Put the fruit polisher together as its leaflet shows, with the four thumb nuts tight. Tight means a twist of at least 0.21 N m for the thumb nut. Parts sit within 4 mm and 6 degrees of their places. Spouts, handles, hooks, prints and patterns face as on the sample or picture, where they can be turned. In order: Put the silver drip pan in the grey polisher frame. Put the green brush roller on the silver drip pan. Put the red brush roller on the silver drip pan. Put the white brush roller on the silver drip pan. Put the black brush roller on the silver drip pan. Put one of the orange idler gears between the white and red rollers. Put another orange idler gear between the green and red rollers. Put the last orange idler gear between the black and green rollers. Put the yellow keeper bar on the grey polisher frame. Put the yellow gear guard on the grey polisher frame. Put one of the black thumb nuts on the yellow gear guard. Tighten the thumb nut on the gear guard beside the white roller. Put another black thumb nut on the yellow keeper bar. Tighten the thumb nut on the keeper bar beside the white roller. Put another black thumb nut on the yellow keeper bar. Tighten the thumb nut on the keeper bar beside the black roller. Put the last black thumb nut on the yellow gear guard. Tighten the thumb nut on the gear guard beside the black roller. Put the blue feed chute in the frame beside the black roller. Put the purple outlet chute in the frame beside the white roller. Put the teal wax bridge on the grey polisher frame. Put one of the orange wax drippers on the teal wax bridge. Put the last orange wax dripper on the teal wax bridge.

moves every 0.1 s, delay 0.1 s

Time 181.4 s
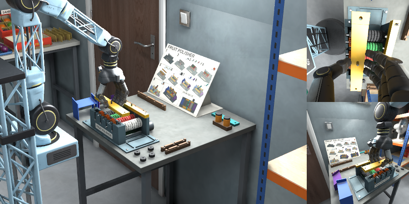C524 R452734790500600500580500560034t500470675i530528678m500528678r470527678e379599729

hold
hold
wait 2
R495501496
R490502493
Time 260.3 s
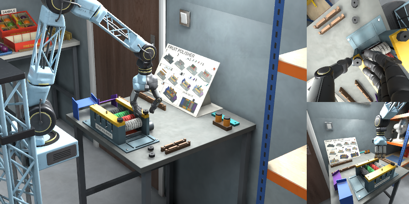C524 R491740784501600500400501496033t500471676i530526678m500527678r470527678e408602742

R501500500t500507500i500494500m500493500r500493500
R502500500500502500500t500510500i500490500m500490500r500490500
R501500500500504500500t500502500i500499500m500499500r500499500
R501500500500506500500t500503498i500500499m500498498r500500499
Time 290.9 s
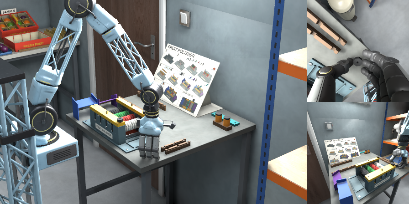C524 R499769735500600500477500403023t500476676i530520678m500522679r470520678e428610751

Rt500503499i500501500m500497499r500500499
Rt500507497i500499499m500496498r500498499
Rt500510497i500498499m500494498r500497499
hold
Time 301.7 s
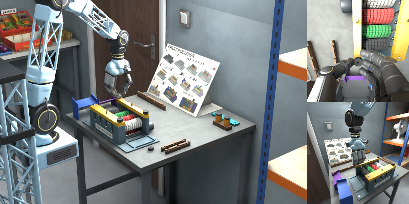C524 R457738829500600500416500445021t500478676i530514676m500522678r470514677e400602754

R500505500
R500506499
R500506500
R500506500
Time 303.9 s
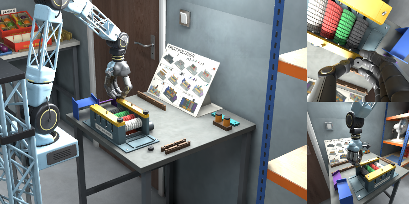C524 R457740829500600501417500556021t500478676i530512676m500522678r470513676e399602755

R499500500500545500500
R499500500500544500500
R500500500500544501500
R499500501500545501500
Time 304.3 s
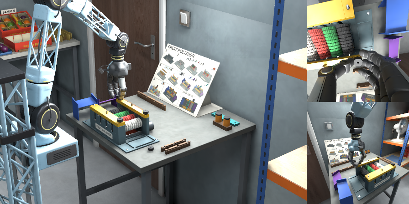C524 R457740829500600500466500594021t500478676i530512676m500522678r470513676e398602756

R499500501500545500500
R499500501500545500500
R500500501500545500500
R500500501500545500500
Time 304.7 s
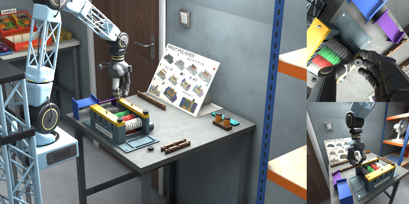C524 R457740829500600500528500596021t500478676i530512676m500522678r470513676e398603757

R499500501500545500500
R500500501500545500500
R500500501500544500500
R500500501500544500500
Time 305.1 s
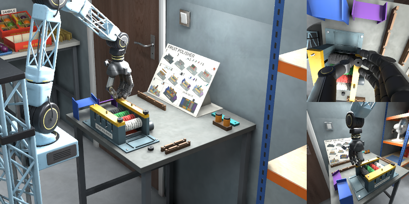C524 R457740829500600500579500561021t500478676i530512676m500522678r470513676e397603757

R500500501500542500500
R500500501500541500500
R500500501500541499500
R500500501500543499500
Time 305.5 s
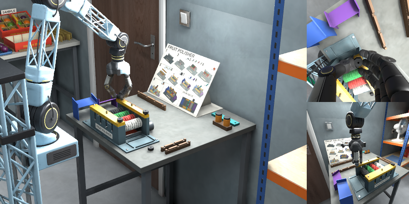C524 R457740829500600500600500506021t500478676i530512676m500522678r470513676e396603758

R501500501500543500500e502500499
R501500501500541500500
R501500501500540500500
R501500501500541500500
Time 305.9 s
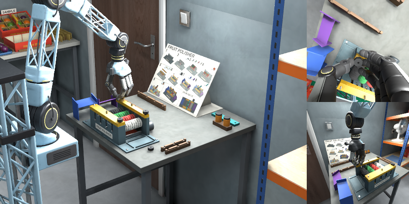C524 R457740829500600500586500449021t500478676i530512676m500522678r470513676e396603758

R501500500501543500500
R501500500501542500500e502500498
R501500500500541500500
R501500500500540500500
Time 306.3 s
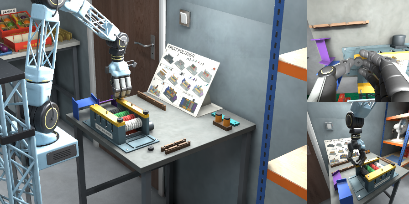C524 R457740829500600501544501410021t500478676i530512676m500522678r470513676e395603758

R501500500500539500500
R501500500500539500500e501500500
R501500500500539500500
R501500500500538500500
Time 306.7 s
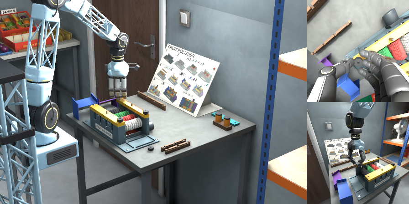C524 R457740829500600501489501401021t500478676i530512676m500522678r470513676e396603759

R500500500500529500500
R500500499500518500500
R500500499500508500500
R500500500500503500500
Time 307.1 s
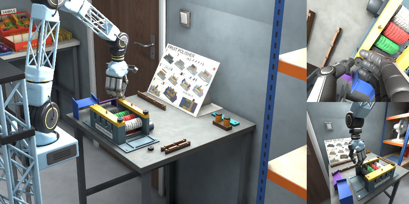C524 R457740829500600501455501411021t500478676i530512676m500522678r470513676e395603759

hold
hold
R500500499500499500500t500508497m500490497
R499499498500497500500t500503499m500496499
R499499498500490500500t500499500m500501500
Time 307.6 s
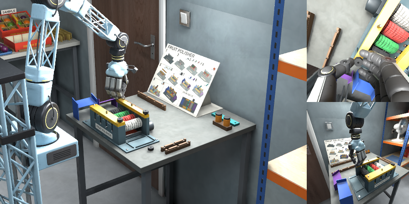C524 R457740829500600501454501411021t500478676i530512676m500522678r470513676e395603759

R500498498500482500500i500501500r500501500
R500498499500471500500i500502500r500502500
R500499499500462500500t500500499m500502500
R500499500500456500500t500499499i500503500m500503500r500504500
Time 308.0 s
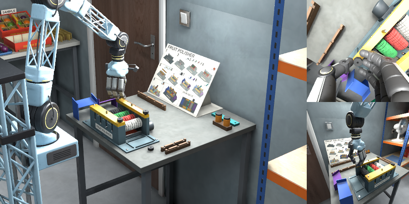C524 R457739829500600501476501403024t500476677i530513676m500523678r470513676e395602758

R500499500500455500500t500495499i500509501m500506500r500509501
R500500500500455500500t500495499i500511501r500510501
R500500499500455500500m500502499r500509501
R501500500500455500500t500499500i500506501m500499500r500505501
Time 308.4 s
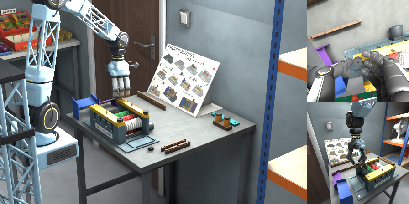C524 R457739829500600501537500407033t500472676i530521677m500528678r470521677e396602757

R501500500500455500500m500498500r500503501
R500500501500455500500
R500500501500456500500
R500499500500456500500
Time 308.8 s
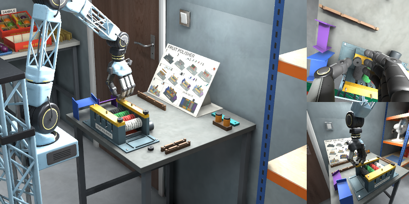C524 R457739829500600500585500448033t500471676i530526678m500527678r470526678e398602757

R500500500500455500500
R500500500500455500500
R500500500500455500500
R500500500500456500500
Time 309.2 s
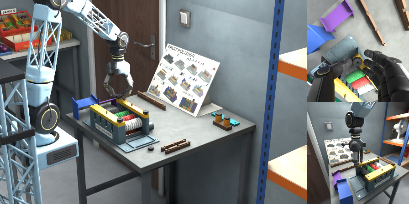C524 R457739829500600500600500508033t500471676i530526678m500527678r470526678e399602756

R500500500500456500500
R500500501500455500500
R500500500500455500500
R500500500500455501500
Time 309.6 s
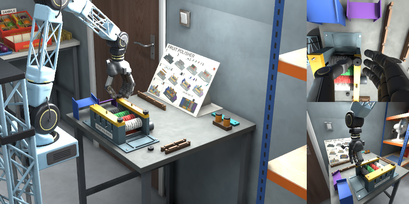C524 R457739829501600500576499565033t500471676i530526678m500527678r470526678e400602755

R500500500500456500500
R500500501500456500500
R499500500500455500500
R499500500500455500500
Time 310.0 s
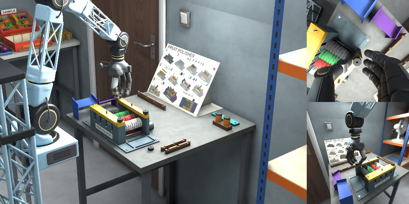C524 R457739830500600501523499597033t500471676i530526678m500527678r470526678e401603754

R500500499500455500500
R500499500500456500500
R500500500500456500500
R499500500500455500500
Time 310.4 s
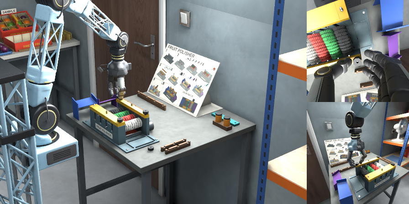C524 R457739829500600501461500592033t500471676i530526678m500527678r470526678e402602753

R499500499500455500500
R500500499500455500500
R500500499500456500500
R500500500500456500500
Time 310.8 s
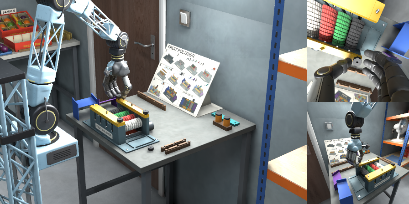C524 R457739829500600501414500551033t500471676i530526678m500527678r470526678e402602752

R500500500500455500500
R500500500500455500500
R500500499500455500500
R500500499500456500500
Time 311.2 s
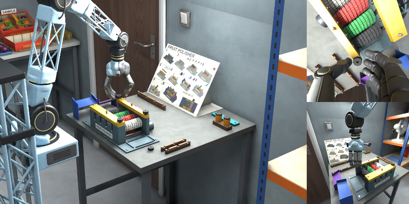C524 R457739829500600500400500490033t500471676i530526678m500527678r470526678e404603752

R500500499500460500500
R500501500500470500500
R500502500500482500500
R500502500500492500500
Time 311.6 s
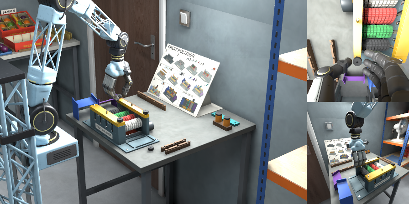C524 R457739829500600500420500440033t500471676i530526678m500527678r470526678e405603751

hold
hold
hold
R501500501t500501500i500499500m500499500r500499500
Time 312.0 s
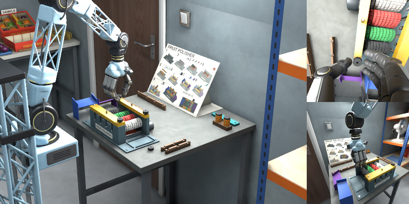C524 R457740829500600500425500434033t500471676i530526678m500527678r470526678e405603751

R501500501500501500500t500504500i500496500m500495500r500496500
R501500501500503500500t500507500i500492500m500492500r500492500
R501500501500505500500t500510500i500490500m500489500r500490500
R500499500500509500500t500506500i500495500m500499500r500495500
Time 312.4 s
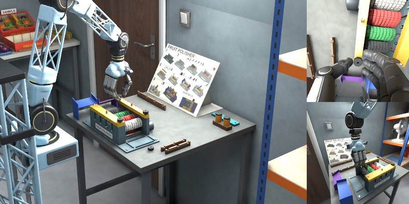C524 R457740829500600500423500436024t500475676i530521678m500523679r470521678e405603751

R500500500500514500500t500499500i500495500r500495500
R500500500500522500500t500503499i500500499m500495498r500500499
R501500500500530500500t500508497i500498499m500492498r500498499
R501500500500538500500t500512495i500496498m500490497r500497498
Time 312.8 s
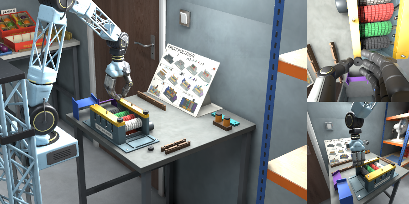C524 R457740829500600500410500457023t500476676i530516678m500523679r470516677e405603752

R500500500500542500500t500512496
R500499499500544500500m500490497r500497499
R499499499500545500500
R499500500500545500500
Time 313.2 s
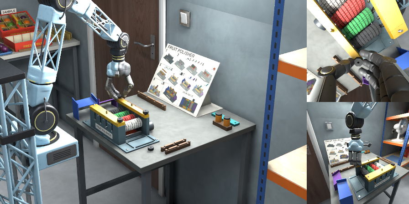C524 R457740829500600500401500514021t500478676i530513676m500523679r470513676e404603752

R499500500500545500500
R499499500500545500500
R499499500500545500500
R499499500500544500500
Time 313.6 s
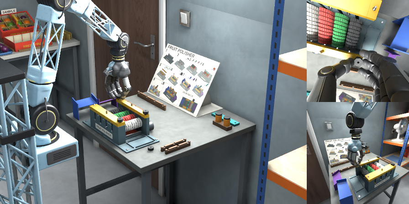C524 R457740829500600501429499570021t500478676i530513676m500522679r470513676e403603753

R498499501500544500500
R499500501500545500500
R499499501500545500500
R499499501500545500500
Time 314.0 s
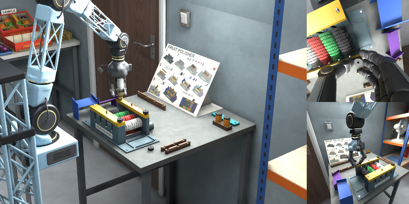C524 R457740829500600501484499599021t500478676i530513676m500522679r470513676e402603754

R499499502500545500500
R499499502500545500500
R499499502500544500500
R499499502500544500500
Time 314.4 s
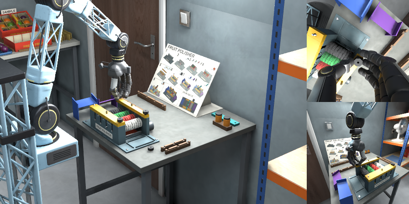C524 R457740829500600501546499589021t500478676i530513676m500522679r470513676e401602754

R500499502500545500500
R500499502500545500500
R500499502500545500500
R500499502500545500500
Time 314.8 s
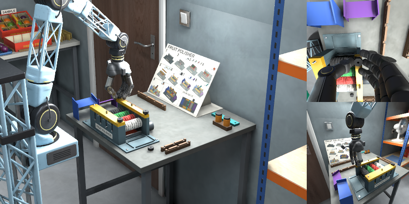C524 R457740829500600500589500545021t500478676i530513676m500522679r470513676e400603755

R500499502500545500500
R500499502500544500500
R501499502501544500500
R501499502501545500500
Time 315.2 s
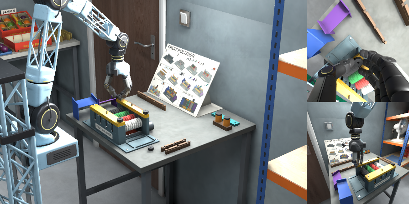C524 R457740829500600500599500484021t500478676i530513676m500523679r470513676e399603756

R501499501500545500500
R501499502500545500500
R501499501500545500500
R501499501500545500500
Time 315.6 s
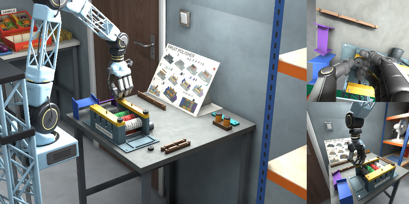C524 R456740829500600500570500429021t500479676i530513676m500523679r470513676e398603757

R502499501500544500500i500499500m500488497r500499500
R502499500500544500500
R501499500500545500500
R501499500500545500500
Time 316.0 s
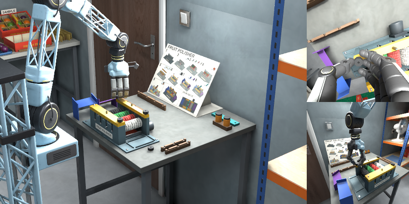C524 R457740829500600500515500401021t500479676i530512676m500523679r470512676e397603758

R501499500500543500500
R501499500500539500500
R501499499500529500500
R500499499501515500500
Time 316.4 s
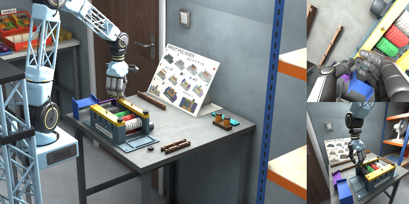C524 R457740830500600500458500409021t500479676i530512676m500523679r470512676e396603759

hold
hold
hold
R500499499500499499500t500506498m500493498
R500498498500497499500t500501500m500499500
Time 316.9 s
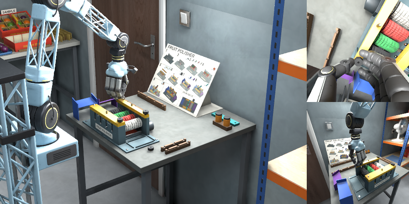C524 R457740830500600501452500412021t500479676i530512676m500523679r470512676e396603759

R499498498500491500500t500499500i500501500m500501500r500501500
R500498498500483500500
R500498499500471500500t500500499i500502500m500501500r500502500
R500498500500461500500t500500499i500502500m500502500r500502500
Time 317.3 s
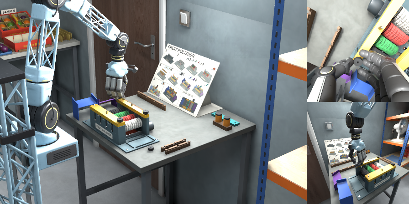C524 R457740829500600501463501407024t500476677i530512676m500524679r470512676e396603758

R500499500500456500500t500497499i500505500m500505500r500505500
R500500500500455500500t500494499i500511501m500505499r500511501
R500500500500455500500t500494499i500511502m500503499r500511502
R501500500500456500500t500497500m500500499r500509502
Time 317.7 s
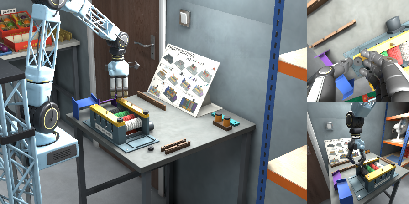C524 R457739829500600501520501402031t500473676i530518676m500528679r470517676e396602757

R501500500500456500500i500505501
R500500500500455500500t500501500m500499499
R500500500500455500500
R500500500500455500500t500501500m500499500r500501500
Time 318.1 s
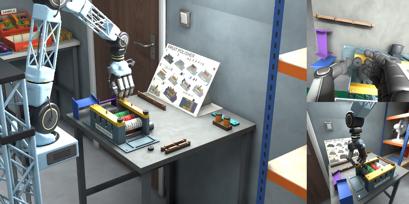C524 R457739829500600500574500433034t500470676i530526678m500528678r470526678e398602757

R500499500500456500500
R500499501500456500500
R500500501500455500500
R500500500500455500500
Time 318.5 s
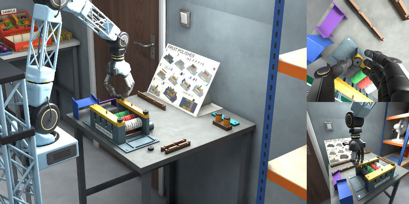C524 R457739829500600500599500489033t500471676i530527678m500527678r470527678e398602756

R500500500500455500500
R500500500500456500500
R500500501500456500500
R500500500500455500500
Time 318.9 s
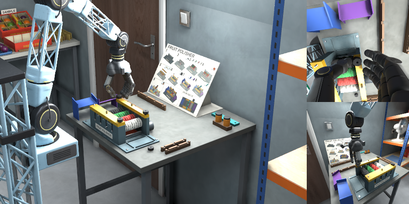C524 R457739829501600500587499550033t500471676i530527678m500527678r470527678e400602755

R500500500500455500500
R500500500500455500500
R500500500500456500500
R499500500500456500500
